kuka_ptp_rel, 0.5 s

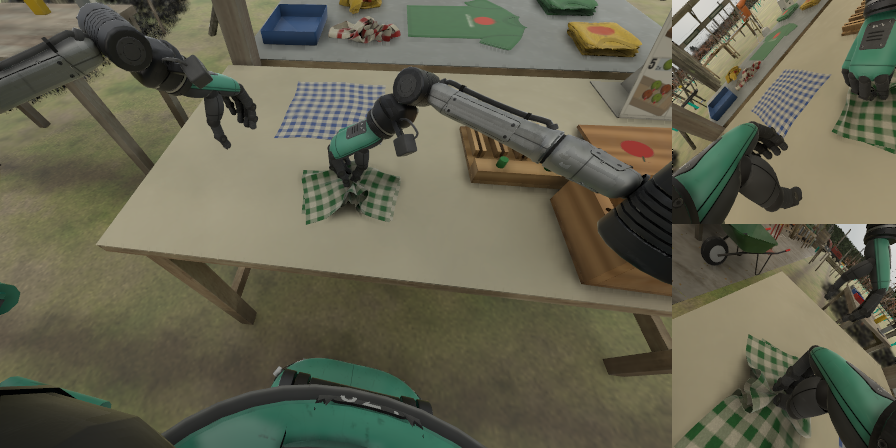R joints 80 16 -80 71 99 -63 -49, 518 78 41, 1 0 -100, -11 99 0, 0, tips 14 36 125, 22 49 125, 3 48 125, -12 47 122, -27 48 109. L joints 73 76 -63 110 76 -59 16, 527 304 129, -1 0 -100, -95 31 1, 56, tips 15 -11 125, 21 -83 126, 4 -82 126, -12 -83 122, -28 -85 109. Torso joints 234. Base. Head 11 49. Camera 133 16 453, 54 13 -83, 20 -98 -3

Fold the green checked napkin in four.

R: PTP_REL {A1 3.11, A2 0.48, A3 2.19, A4 2.02, A5 0.67, A6 -3.43, A7 3.02}
L: GRIP(56.3)
